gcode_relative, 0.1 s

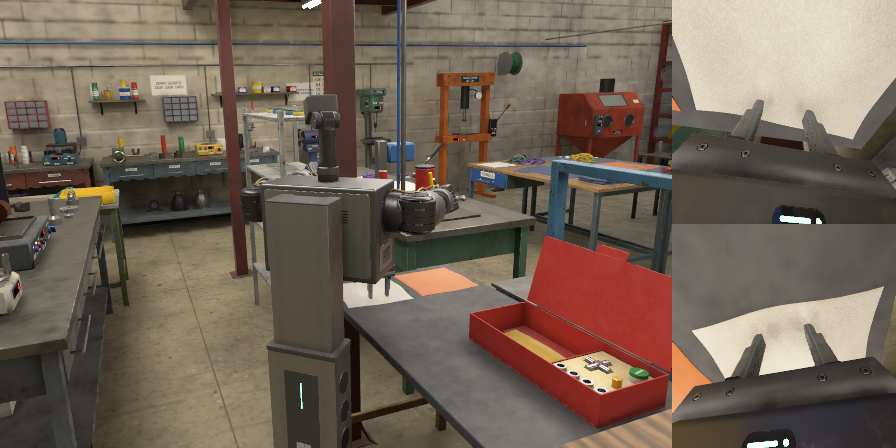R 426 -25 28, 3 3 -100, -66 76 0, 55. L 563 94 28, 4 4 -100, -66 76 0, 55. Base. Camera -1331 -625 773, 89 39 -25, 39 -92 -3

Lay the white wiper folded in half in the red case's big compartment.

T1 G91 G1 X0.3 Y-1.0 Z-3.0 A-0.5 B0.4 C0.0 S55.5
T2 G91 G1 X0.2 Y-0.5 Z-3.2 A-0.4 B0.4 C0.0 S55.3
